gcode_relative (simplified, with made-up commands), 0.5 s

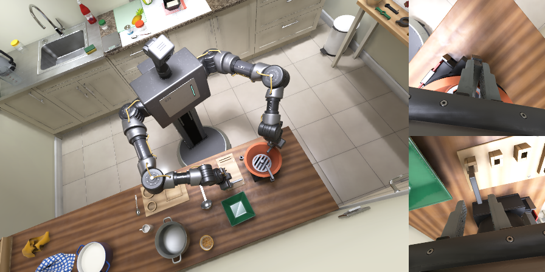R 571 -40 141, 9 33 -94, -96 27 0, 36. L 562 300 169, -6 24 -97, 97 24 0, 11. Base. Camera 833 -136 1348, -43 11 -89, 56 81 -18

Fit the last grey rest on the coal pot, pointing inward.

T1 G91 G1 X-0.1 Y-0.6 Z-8.0
T2 G91 G1 X0.3 Y-1.7 Z6.4 A0.1 B0.1 C0.1 S32.2
